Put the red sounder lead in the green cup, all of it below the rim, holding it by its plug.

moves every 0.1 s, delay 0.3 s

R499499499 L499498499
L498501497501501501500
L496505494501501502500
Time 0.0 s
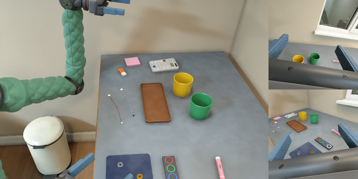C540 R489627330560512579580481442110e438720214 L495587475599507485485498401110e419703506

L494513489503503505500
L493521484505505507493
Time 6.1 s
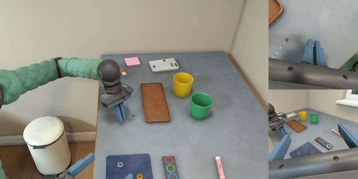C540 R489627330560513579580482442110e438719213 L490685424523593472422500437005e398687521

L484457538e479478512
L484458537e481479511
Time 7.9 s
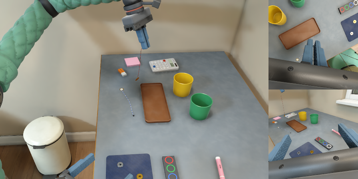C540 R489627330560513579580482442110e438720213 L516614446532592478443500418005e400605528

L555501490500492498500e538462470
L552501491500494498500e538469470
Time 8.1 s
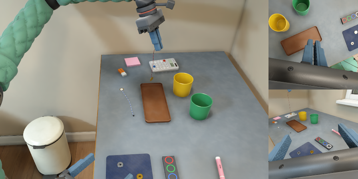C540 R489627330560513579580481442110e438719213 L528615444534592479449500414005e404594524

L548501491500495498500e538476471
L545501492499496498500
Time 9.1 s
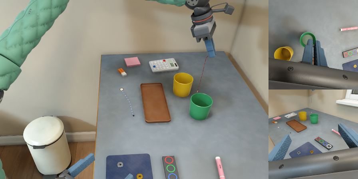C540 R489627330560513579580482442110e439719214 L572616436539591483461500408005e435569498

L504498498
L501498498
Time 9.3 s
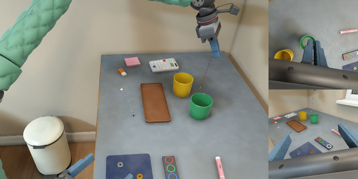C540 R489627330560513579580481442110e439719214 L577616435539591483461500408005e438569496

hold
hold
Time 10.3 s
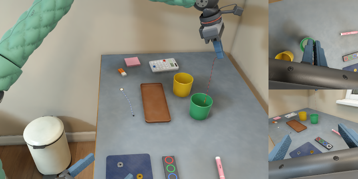C540 R489627330560513579580481442110e439719214 L579617435539591483461500408005e441569494

hold
hold
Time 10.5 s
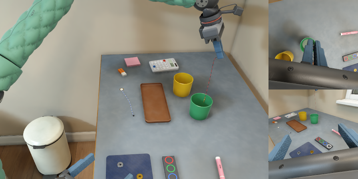C540 R489627330560513579580481442110e439719214 L579617435539591483461500408005e441569494

hold
hold
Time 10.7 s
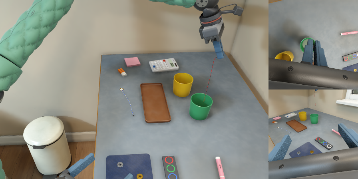C540 R489627330560513579580481442110e439719214 L579617435539591483461500408005e441569494

hold
hold
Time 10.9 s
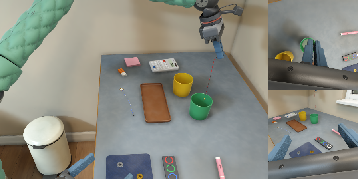C540 R489627330560513579580481442110e439719214 L579617435539591483461500408005e440569494

hold
hold
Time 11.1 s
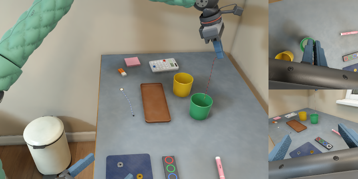C540 R489627330560513579580481442110e439719214 L579617435539591483461500408005e440569494

hold
hold
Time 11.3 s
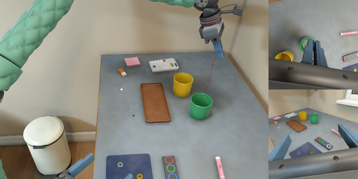C540 R489627330560513579580481442110e439719214 L579617435539591483461500408005e440569494

hold
hold
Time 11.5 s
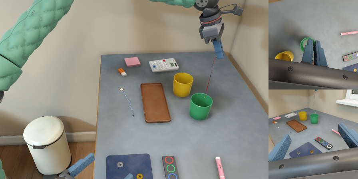C540 R489627330560513579580481442110e439719214 L579617435539591483461500408005e440569494

hold
hold
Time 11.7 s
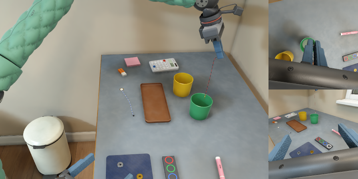C540 R489627330560513579580481442110e439719214 L579617435539591483461500408005e440569494

hold
hold
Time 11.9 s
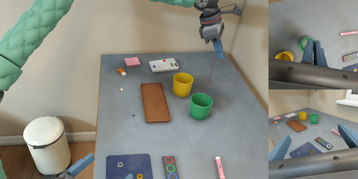C540 R489627330560513579580481442110e439719214 L579617435539591483461500408005e440569494

hold
hold
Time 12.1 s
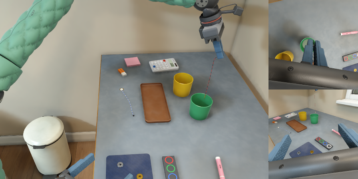C540 R489627330560513579580481442110e439719214 L579617435539591483461500408005e440569494

L498503500
L498509500
L499521500
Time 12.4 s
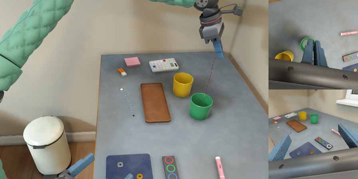C540 R489627330560513579580481442110e439719214 L579617435539591483461500408005e440569494

L499531500
L500538501
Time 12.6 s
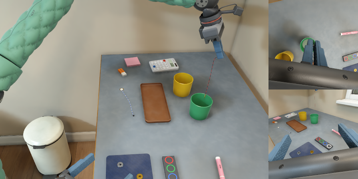C540 R489627330560513579580481442110e439719214 L579617435539591484461500408005e440569494

L500541501500499500500e512516501
L500538499500495501500e513514499
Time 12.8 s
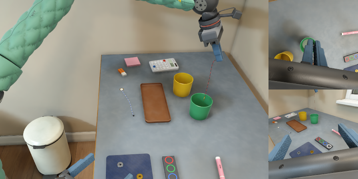C540 R489627330560513579580481442110e439719214 L579620435539590483461500408005e441570495

L499534499500491501500e513507495
L497528496500488502500
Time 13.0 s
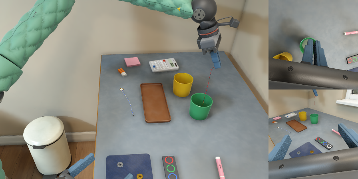C540 R489627330560513579580481442110e439719214 L580629436539591484461500408005e441572496

L494525493500485502500
L494522492500483503500
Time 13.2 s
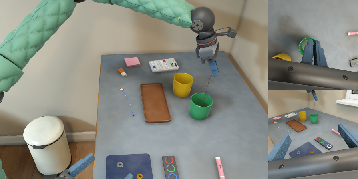C540 R489627330560513579580481442110e439719214 L580638436539591485463500407005e443575497

L494521493500482503500
L495522496500482503500
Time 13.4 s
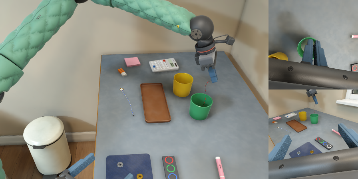C540 R489627330560513579580481442110e439719213 L580643436539591487469500405005e444574495

L495522499499482503500
L495521502499482503500e517499484
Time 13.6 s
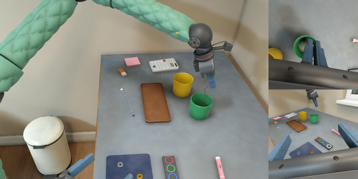C540 R489627330560513579580481442110e439719213 L579650434538592492483499401005e445572493

L496521505500481503500e517500484
L496521507500481504500
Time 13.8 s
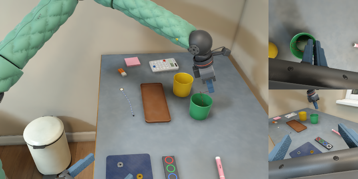C540 R489627330560513579580481442110e439719214 L578655433537593497496498400005e447570489

L496521507500481504500
L495522507500482503500
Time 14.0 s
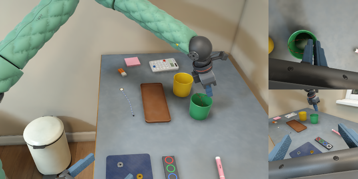C540 R489627330560513579580481442110e439719214 L577660433535594501510497401005e449569487

L495522506500482503500
L495523506500483503500
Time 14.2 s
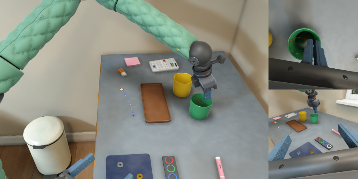C540 R489627330560513579580481442110e439719214 L577665435532595505524498403005e451568484

L495523504500484503500e520509486
L496521503500487502500e517517495
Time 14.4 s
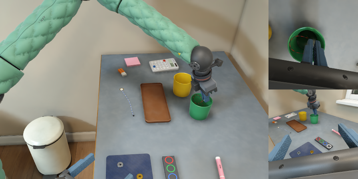C540 R489627330560513579580482442110e439719214 L576670437529595509536498407005e454567482

L496519503500490502500e515523502
L496514503500494501500e512520502
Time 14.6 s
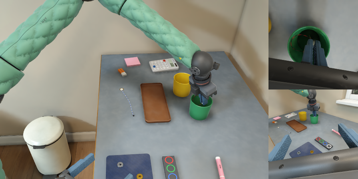C540 R489627330560513579580481442110e439719214 L575675438525596512548499412005e456567479

L497509501
L498504499
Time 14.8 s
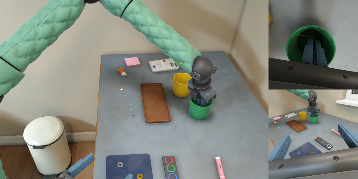C540 R489627330560513579580482442110e439719214 L574680439522596515556500417005e459569478

hold
hold
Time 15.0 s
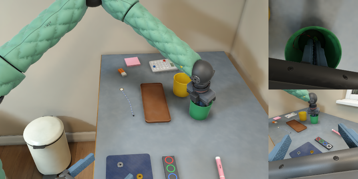C540 R489627330560513579580481442110e439719214 L574684440520597516561500420005e460573480

hold
hold
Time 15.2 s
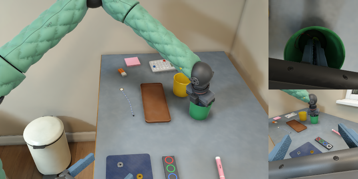C540 R489627330560513579580481442110e439719214 L574685440520597516561500421005e460573480

hold
hold
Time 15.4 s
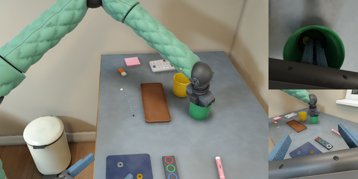C540 R489627330560513579580481442110e439719214 L574685439520597516561500421005e460573480

hold
hold
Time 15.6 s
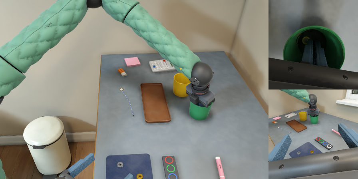C540 R489627330560513579580481442110e439719214 L574685439520597516561500421005e460573480

L499497499500500500513
hold
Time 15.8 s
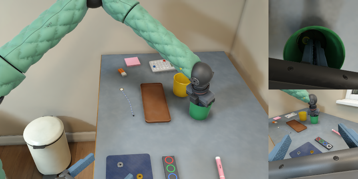C540 R489627330560513579580481442110e439719214 L574685439520597516561500421005e460573480

hold
hold
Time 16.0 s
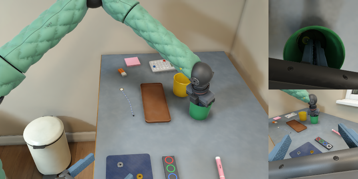C540 R489627330560513579580481442110e439719214 L574685439520597516561500421005e460573480

hold
L499496500
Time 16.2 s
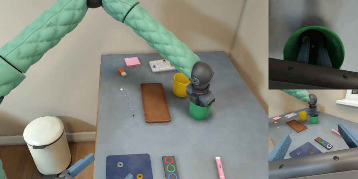C540 R489627330560513579580481442110e439719214 L574685439520597516561500421018e460573480

L498491499
L497482498
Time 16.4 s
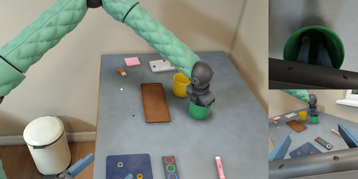C540 R489627330560513579580481442110e439719214 L574685439520597516561500421018e460573480

L496472497
L494461496501500498500
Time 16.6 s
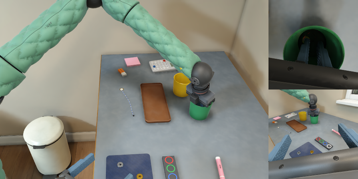C540 R489627330560513579580481442110e439719214 L574685439520597516561500421018e460573480

L492452494503500496540e489482498
L488447491505500494500e486487504
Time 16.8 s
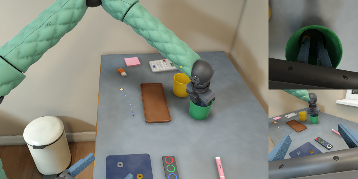C540 R489627330560513579580482442110e439719214 L573682439520597516561500421018e459572480

L485448489507500492540e485490506
L484454489506500492539e486487501
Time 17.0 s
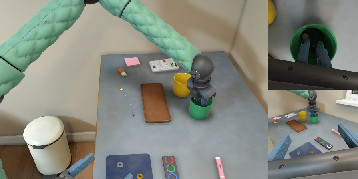C540 R489627330560513579580481442110e439719214 L573675439521596516561500421018e456569480

L485461488505500494500e490484495
L488473490503500497500
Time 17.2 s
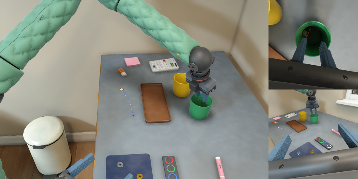C540 R489627330560512579580481442110e439719214 L571667437524595518561500420030e452565482

L491483492
L494491496
